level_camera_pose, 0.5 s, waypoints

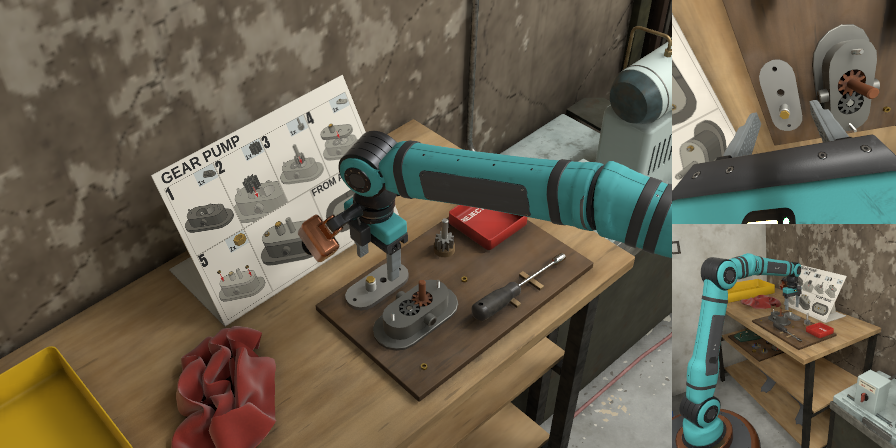R -1 1105 1069, 1 100 1, 64 0 -77, 70. Camera 1190, -5 69 73, 100 7 0
R500776517501600501564500423070

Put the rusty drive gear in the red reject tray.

R516767503533590527564500423032
